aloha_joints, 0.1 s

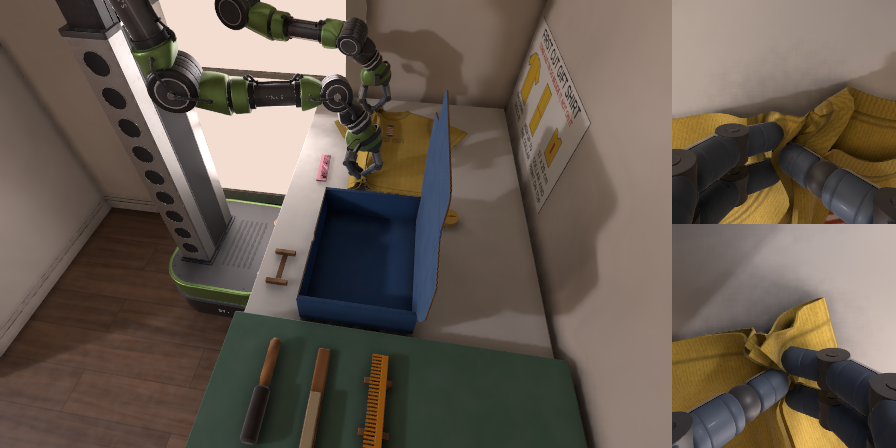R joints -16 3 85 -19 -52 -150, 536 -120 37, 0 0 -100, -99 13 0, 0, tips 0 -6 141, 12 7 144, -12 7 144. L joints -8 0 89 -16 -52 -155, 526 185 38, 0 0 -100, 98 20 0, 0, tips 0 6 142, 12 -9 145, -12 -8 144. Torso joints 739. Base. Camera 625 -883 730, -14 63 -76, 98 19 -2
[-0.134, -0.002, 1.555, -0.278, -0.902, -2.703, 0.00, 0.000, 0.006, 0.142, 0.012, -0.009, 0.145, -0.012, -0.008, 0.144, -0.278, 0.053, 1.488, -0.327, -0.910, -2.612, 0.00, 0.000, -0.006, 0.141, 0.012, 0.007, 0.144, -0.012, 0.007, 0.144, 0.739, 0.000, 0.000, 0.000]

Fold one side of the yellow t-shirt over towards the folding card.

[-0.134, -0.008, 1.652, -0.259, -0.992, -2.734, 0.00, 0.000, -0.011, 0.132, 0.012, 0.007, 0.138, -0.012, 0.007, 0.137, -0.278, 0.046, 1.590, -0.306, -1.002, -2.649, 0.00, 0.000, 0.009, 0.133, 0.012, -0.007, 0.137, -0.012, -0.007, 0.137, 0.739, 0.000, 0.000, 0.000]
